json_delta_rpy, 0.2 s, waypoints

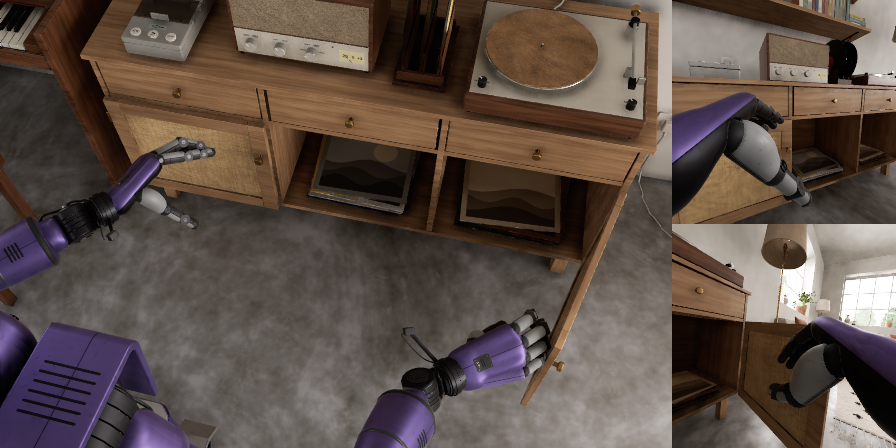R 706 -1021 438, 72 -34 -61, 17 -76 63, 55, tips 27 42 218, 36 122 219, 7 123 219, -22 123 212, -48 127 191. L 861 -129 545, 36 -71 -60, -85 2 -53, 168, tips 26 19 216, 37 -183 218, 7 -183 219, -22 -184 212, -49 -181 180. Camera -114 -808 2130, 51 15 -85, 24 -97 -3

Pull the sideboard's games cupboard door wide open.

{"right": {"position": {"x": -20.7, "y": -48.2, "z": 1.6}, "rotation": {"roll": -0.2, "pitch": 0.5, "yaw": -2.0}, "thumb": {"thumb_x": -0.1, "thumb_y": 0.1, "thumb_z": 0.0}, "index": {"index_x": 0.0, "index_y": 0.1, "index_z": 0.0}, "middle": {"middle_x": 0.0, "middle_y": 0.1, "middle_z": 0.1}, "ring": {"ring_x": 0.0, "ring_y": 0.1, "ring_z": 0.0}, "little": {"little_x": -0.1, "little_y": -0.4, "little_z": -0.5}}, "left": {"position": {"x": 0.1, "y": 0.0, "z": 0.1}, "thumb": {"thumb_x": -0.1, "thumb_y": -0.1, "thumb_z": 0.0}, "index": {"index_x": 0.1, "index_y": 0.3, "index_z": 0.1}, "middle": {"middle_x": 0.0, "middle_y": 0.1, "middle_z": 0.0}, "little": {"little_x": 0.0, "little_y": 0.1, "little_z": 0.1}}}
